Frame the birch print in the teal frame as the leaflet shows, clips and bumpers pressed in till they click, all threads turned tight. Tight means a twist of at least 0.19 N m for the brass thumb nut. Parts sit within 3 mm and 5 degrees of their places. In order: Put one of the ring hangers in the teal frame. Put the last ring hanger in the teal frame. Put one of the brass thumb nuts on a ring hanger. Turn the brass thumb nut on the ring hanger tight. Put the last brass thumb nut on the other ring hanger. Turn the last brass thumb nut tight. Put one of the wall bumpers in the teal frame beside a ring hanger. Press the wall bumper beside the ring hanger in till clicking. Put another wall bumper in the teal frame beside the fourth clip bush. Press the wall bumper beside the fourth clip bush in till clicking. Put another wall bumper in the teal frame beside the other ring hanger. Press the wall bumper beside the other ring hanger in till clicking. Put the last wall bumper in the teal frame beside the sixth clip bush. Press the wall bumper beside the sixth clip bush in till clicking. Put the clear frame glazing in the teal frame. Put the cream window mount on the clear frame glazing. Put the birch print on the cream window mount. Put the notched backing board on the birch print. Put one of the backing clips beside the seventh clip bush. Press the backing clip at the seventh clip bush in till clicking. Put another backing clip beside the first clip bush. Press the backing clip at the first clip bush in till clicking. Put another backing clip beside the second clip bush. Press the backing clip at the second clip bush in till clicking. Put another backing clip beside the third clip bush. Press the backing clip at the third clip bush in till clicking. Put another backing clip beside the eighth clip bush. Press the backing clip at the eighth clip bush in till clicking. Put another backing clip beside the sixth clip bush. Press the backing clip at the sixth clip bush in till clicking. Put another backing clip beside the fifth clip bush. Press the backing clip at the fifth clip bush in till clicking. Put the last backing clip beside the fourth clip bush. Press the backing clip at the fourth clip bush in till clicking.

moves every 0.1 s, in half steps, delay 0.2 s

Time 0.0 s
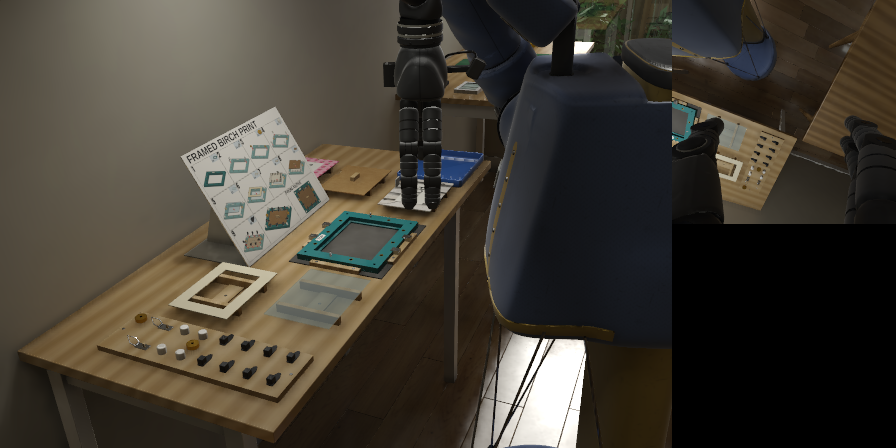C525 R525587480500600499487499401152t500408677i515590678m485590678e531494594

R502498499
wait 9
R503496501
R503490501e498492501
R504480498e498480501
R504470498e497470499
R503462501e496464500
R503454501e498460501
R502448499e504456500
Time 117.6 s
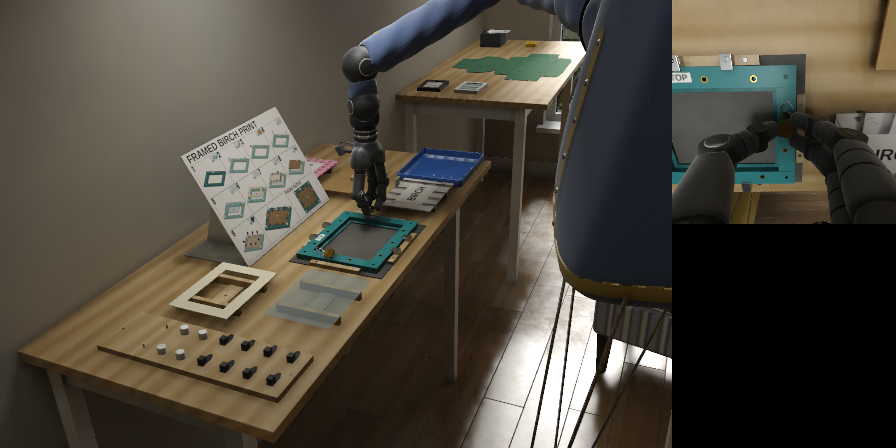C525 R511678659501600500553500585013t500482677i515517678m485517678e603545688

R501502497
R501502497
R502504499
R502504499
R501502497
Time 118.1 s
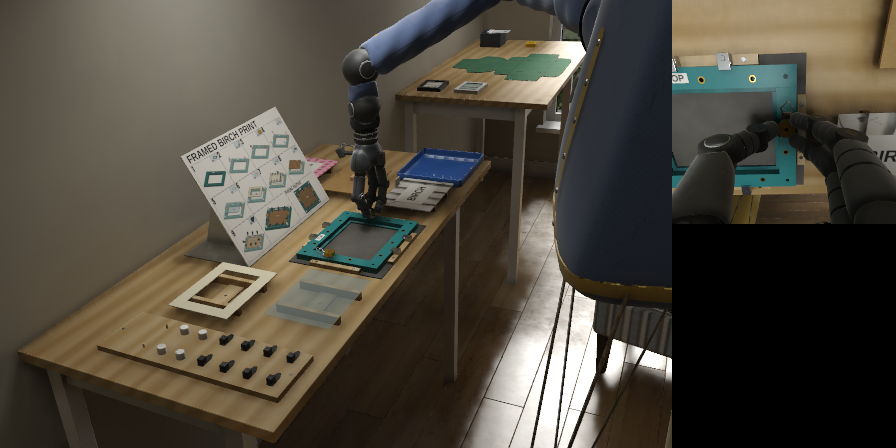C525 R511680659500600500554500584012t500482677i515517678m485517678e603545688

R502502496
hold
R501496497i500496499m500493497
hold
hold
hold
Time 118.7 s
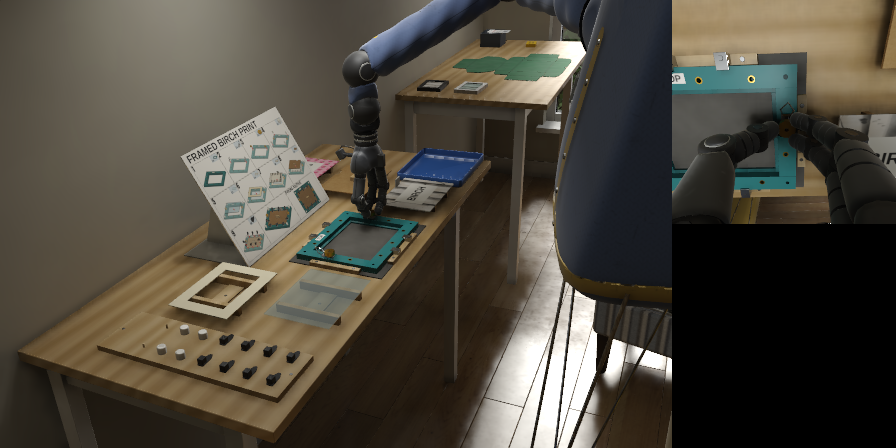C525 R511681659500600500554500584012t500482676i515517678m485517678e602546688

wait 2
R503498498500504500500
R502498499500530500500
R501498497502558499500
R501500497502572499500
R500500500500570500500
R502498499500544500500e503502501
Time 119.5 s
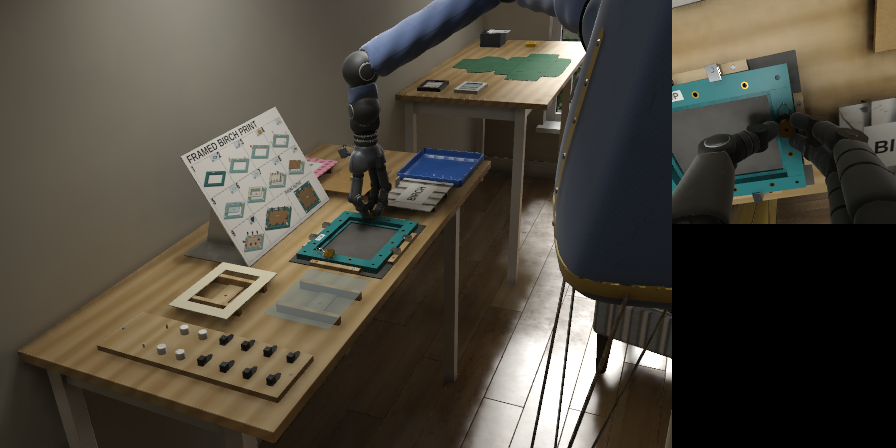C525 R511681659501600500571500570012t500482676i515517678m485517678e602546688

hold
hold
hold
Rt500505499i500497500m500495499
Rt500502500i500499500m500498500
Rt500499500i500501500m500501500
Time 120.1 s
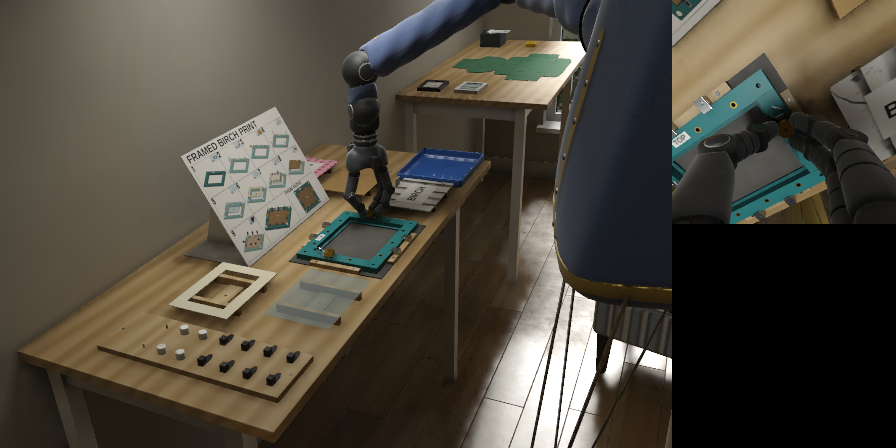C525 R511681659500600500590500543013t500482677i515517678m485517678e603547688

Rt500498500i500502500m500502500
hold
Ri500502500m500502500
Rt500499499
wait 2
R501490497
R501484497m500499500
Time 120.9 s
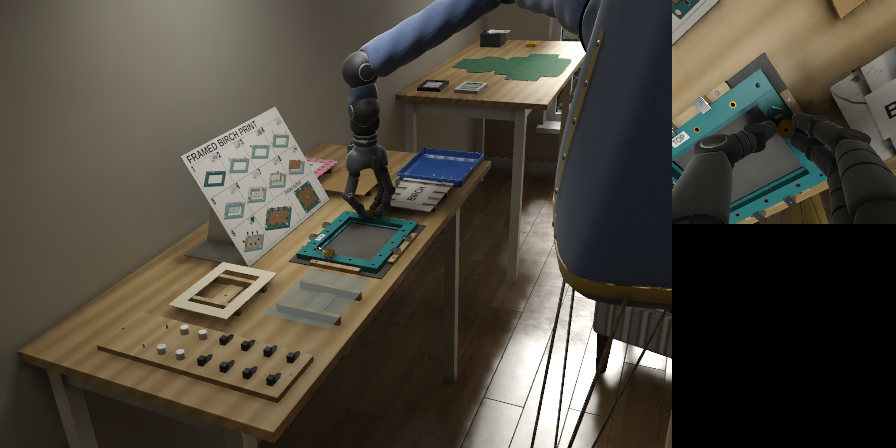C525 R511681659500600500590500543018t500479676i515520678m485520678e603547688

R501480497
R501480497m500500499
R502486499m500501500
R502492499m500501500
hold
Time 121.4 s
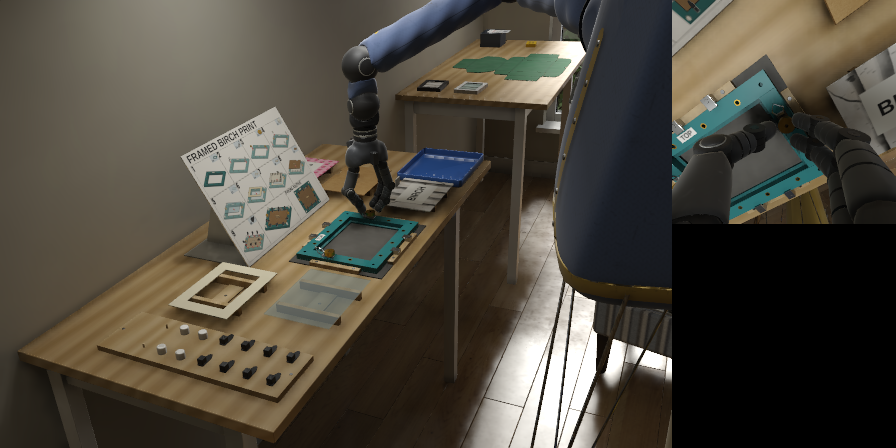C525 R510678659500600500590500543018t500479676i515520678m485519678e604546688

hold
Rt500497500i500503500m500503500
hold
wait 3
R502494496500490500500
R502490496501478502500
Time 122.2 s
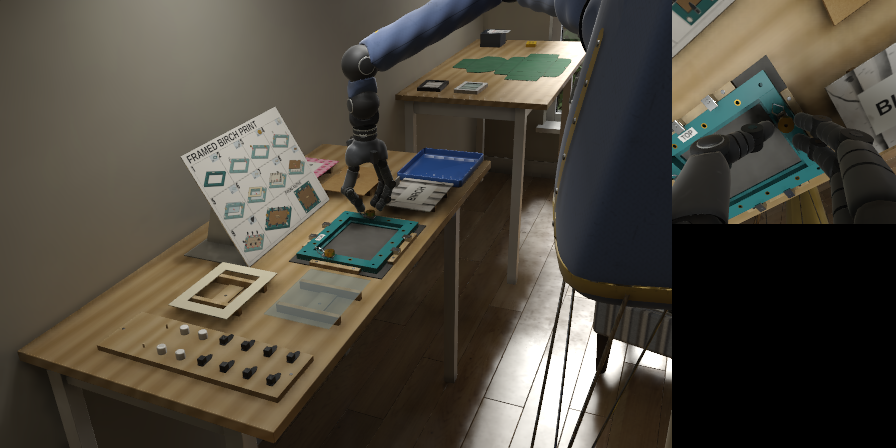C525 R511677659501600500590500543024t500476676i515522678m485523678e604546688

R502492496501462502500
R502498496500448500500
R502510496500458500500e489498498
R502520496500476500500
R502518499
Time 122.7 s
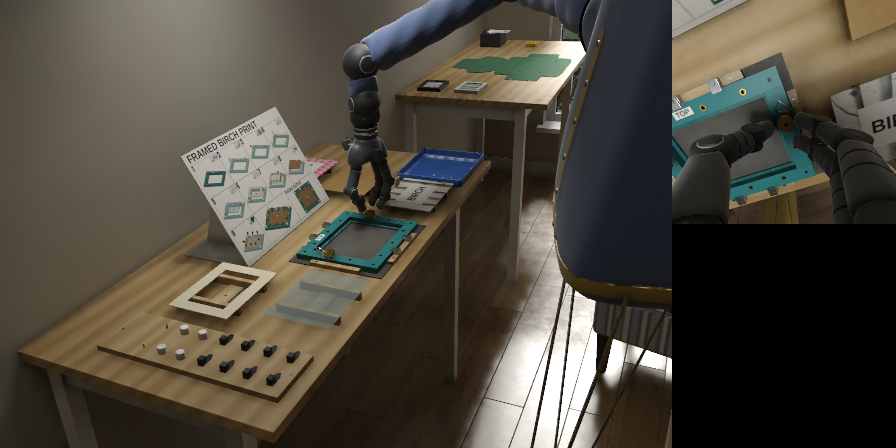C525 R511677659500600500575500566024t500476676i515522678m485523678e604546688

R502512499
R503504498
hold
R501496497
hold
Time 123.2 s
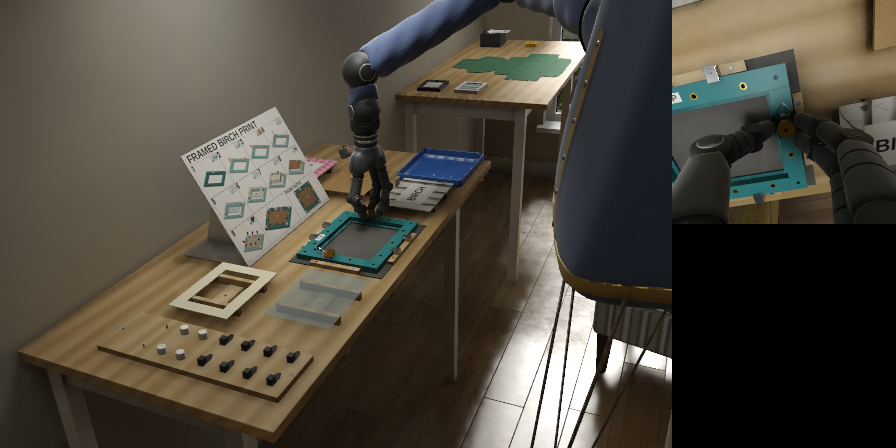C525 R511681659500600500568500574024t500476676i515522678m485523678e603546688

R501498497
hold
R503496498500492500500
R503496498500480500500
R502496499501474502500
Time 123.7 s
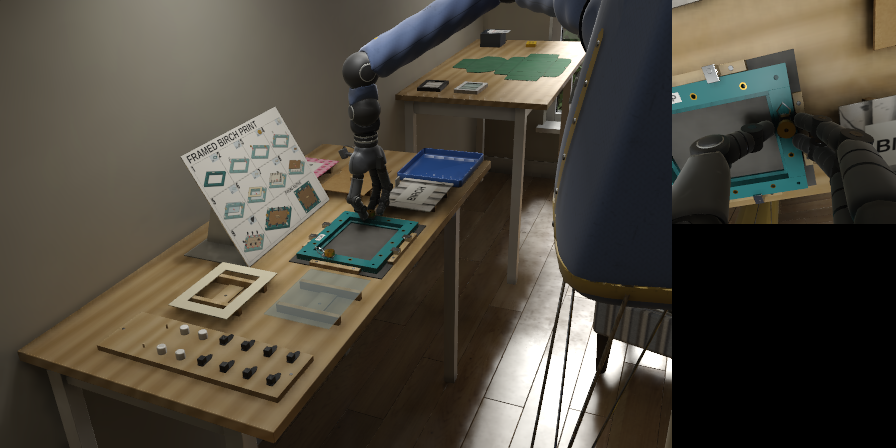C525 R511681659500600500568500574024t500476676i515522678m485523678e602546688

R501496497501472502500
R502496496500470500500
R502498496500470500500
R502498499500478500500
R502496499500490500500
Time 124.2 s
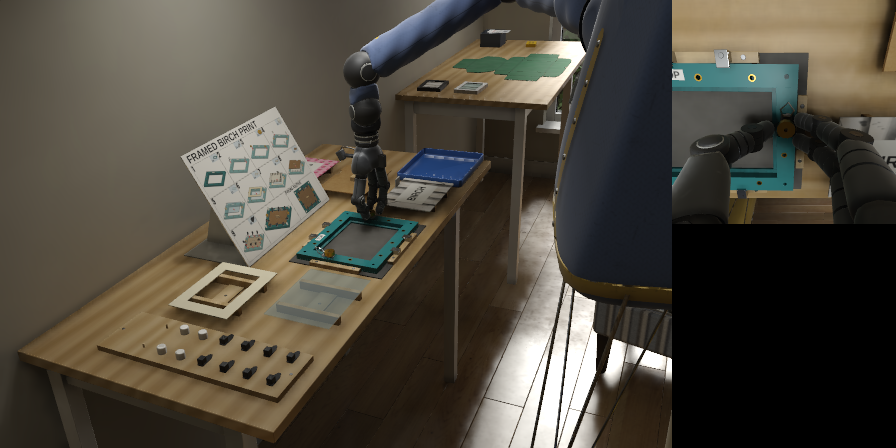C525 R511681659500600500548500588024t500476676i515522678m485523678e603546688

hold
hold
hold
R502498496500492500500
R502498496500486500500
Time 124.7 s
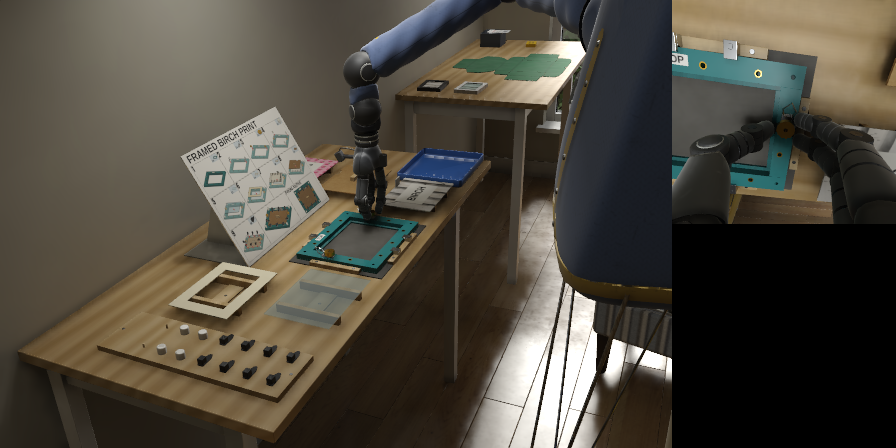C525 R511681659500600500539500592024t500476676i515522678m485523678e603546688

hold
hold
hold
R501496497500496500500
R501496497500492500500
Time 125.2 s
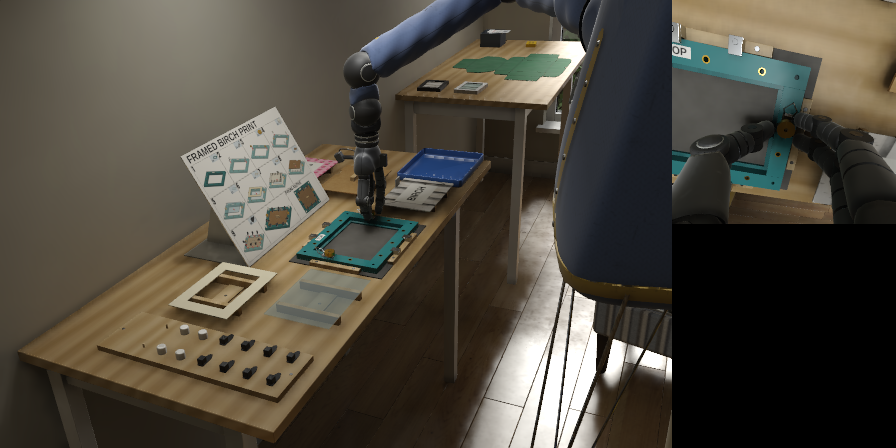C525 R511681659500600500533500594024t500476676i515522678m485523678e603546688

R502496499500494500500
Re497496499
hold
hold
R502498496500510500500
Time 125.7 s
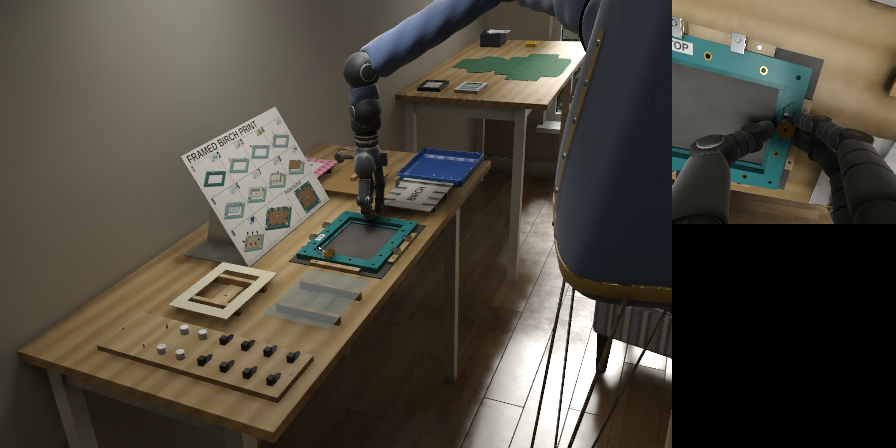C525 R511681659500600500530500595024t500476676i515522678m485523678e603546688

R501496497500522500500
R501486497500522500500
R501478497501516502500
R501478497503514501500
R501482497502514499500
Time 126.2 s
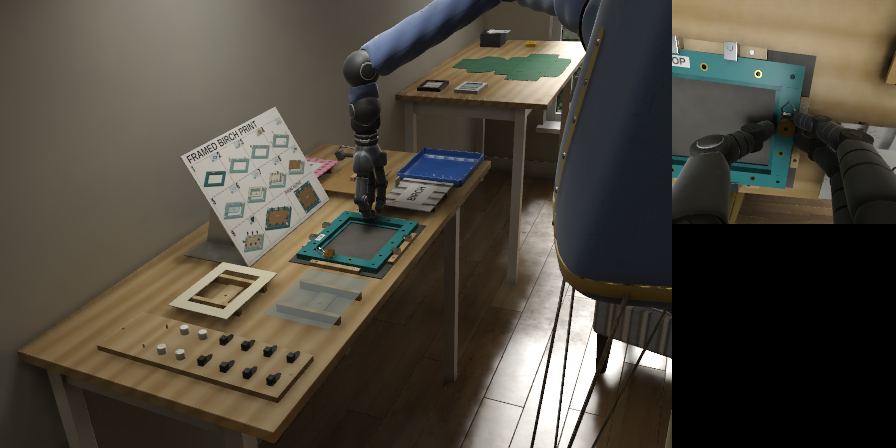C525 R511680659500600500542500591024t500476676i515522678m485523678e603546688

R501488497
hold
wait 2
Rt500504500i500495500m500495500
hold
Ri500495500m500495500
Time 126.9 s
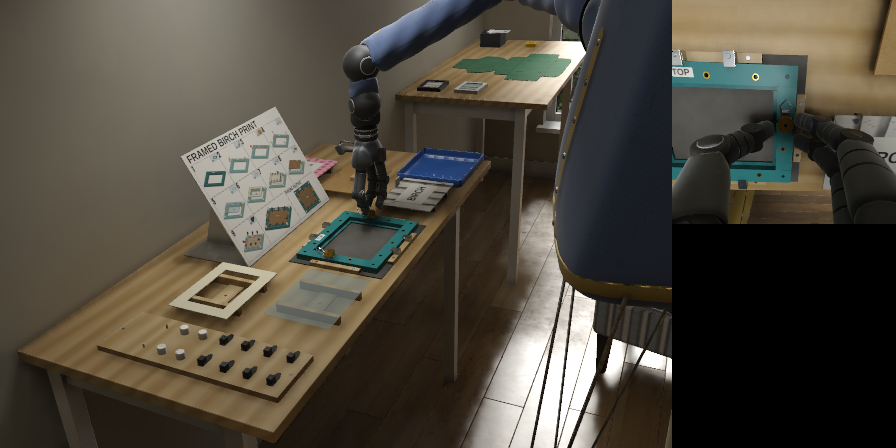C525 R511677659500600500549500587024t500476676i515522678m485523678e604545688

Rt500504501i500495500m500495500
Ri500495500m500495500
Rt500504500i500495500m500495500
Rt500506500i500495500m500495500
Rt500506500i500495500m500495500
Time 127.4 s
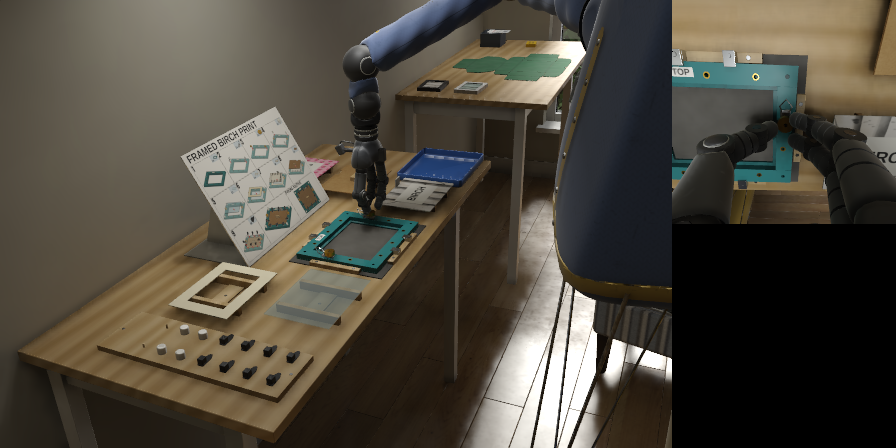C525 R511677659500600500549500587011t500481677i515515678m485515678e604545688

Rt500505500i500494500m500495500
Rt500506500m500495500
Rt500504499i500497499m500498499
Rt500507497i500494498m500495498
Rt500509496i500492497m500493497
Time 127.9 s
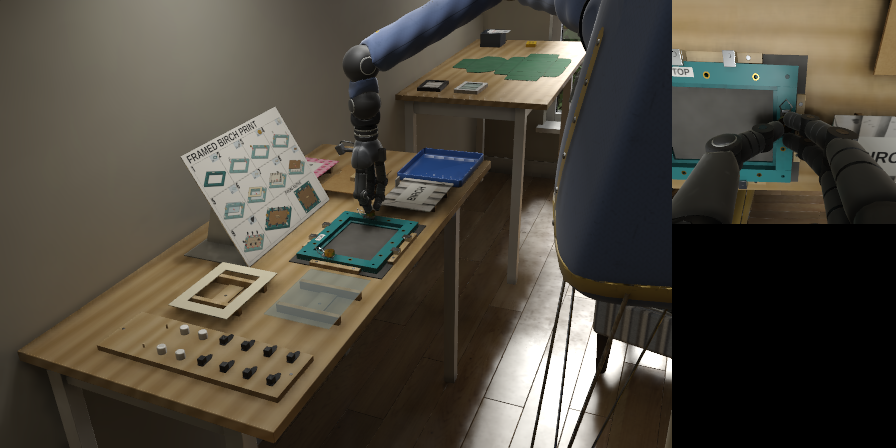C525 R511677659500600500549500587000t500489677i515508678m485508678e604545688

Rt500511495i500491496m500491497
R501496494500482500500t500505498i500497498m500496499
R502496492498450501500t500500501i500500499m500500501
R503498493498426501500t500500501i500500501e500494500
R504498495500420500500t500501500i500499500
R502498496500438500500t500500499i500499500
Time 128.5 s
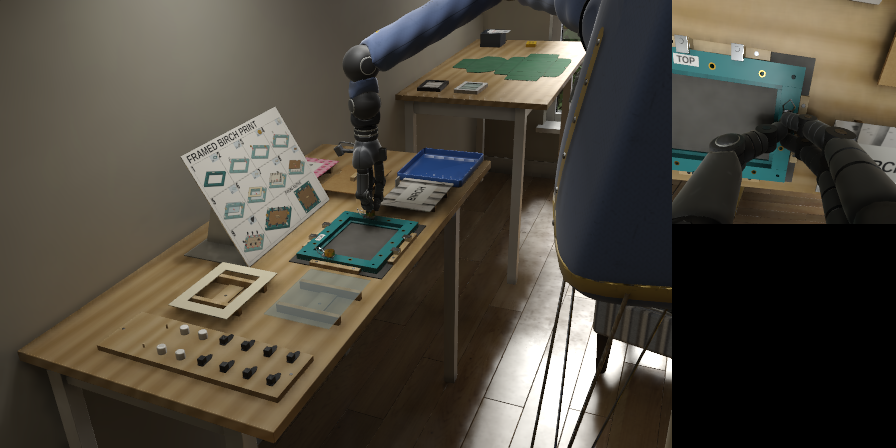C525 R511677658500600500533500595000t500493676i515505677m485506678e604545688

R503506498500470500500t500500499i500500499m500500499
R502506499500514500500t500501500
R501502497500558500500t500502500i500499500m500499500e497504499
R498502497500586500500t500503499i500499500m500498500
R498502497500596500500t500502499m500498500
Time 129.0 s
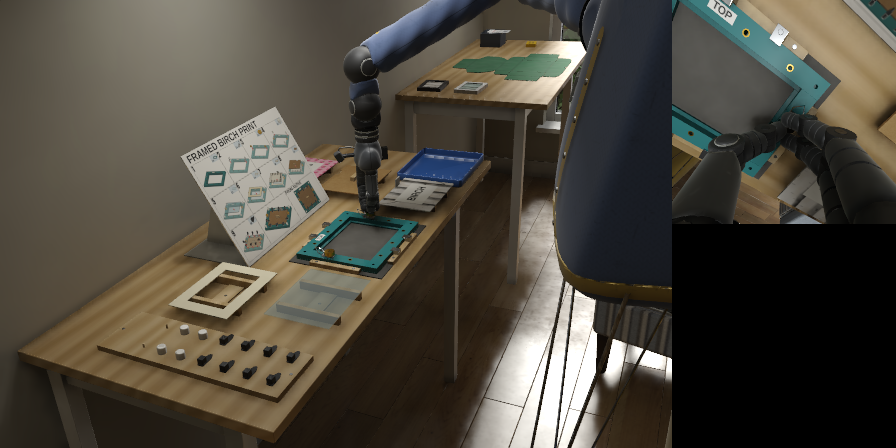C525 R511678658500600500495500600000t500492676i515505677m485506677e603544688

R497502499500600500500m500499500
R498502501502600499500e494506499
R498502501502600499500
R498502501500600500500m500499500
R501502502500600500500
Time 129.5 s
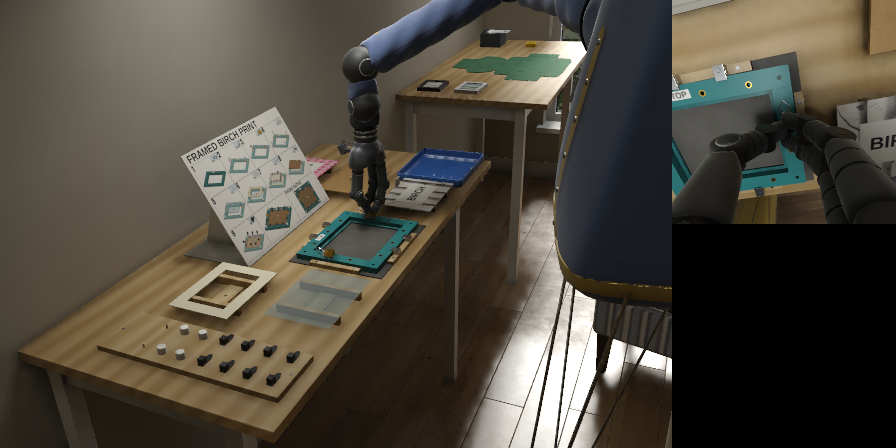C525 R510678659500600500572500569000t500493676i515505677m485506677e603546688

R501502502500600500500
R501502502502600499500e503504501
R501502502502600499500
R501502502502600499500m500499500
R503502501500600500500e504508502
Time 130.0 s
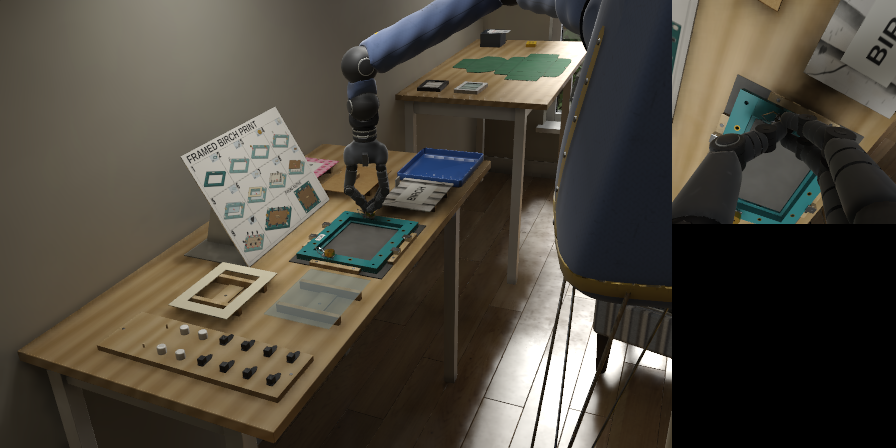C525 R510678660500600500599500484000t500493676i515505677m485506677e604548688

R506502501500600500500
R506502501502600499500
R504502500502600499500e506508501
R504502500502598499500
R506502498502596499500
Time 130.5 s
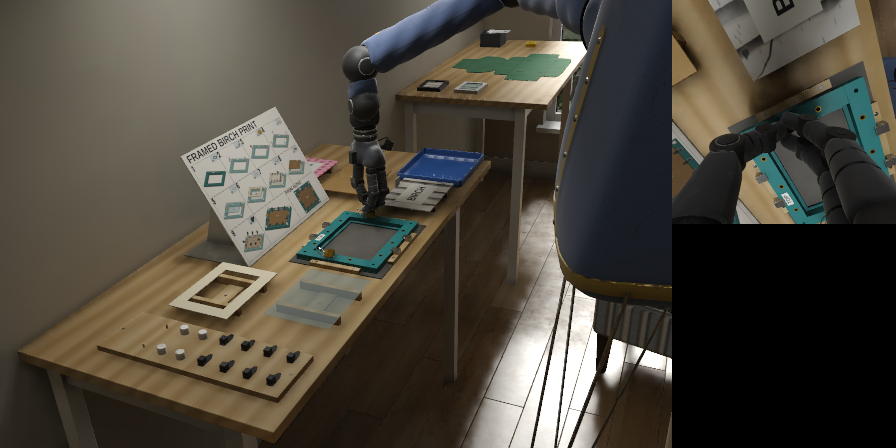C525 R511678660500600499547499411000t500493676i515505677m485506677e606550688

R506502498502596499500e503506501
R506502498500596500500
R508502497500596500500
R507502496502596499500e503506501
R507502496501596497500e500504500
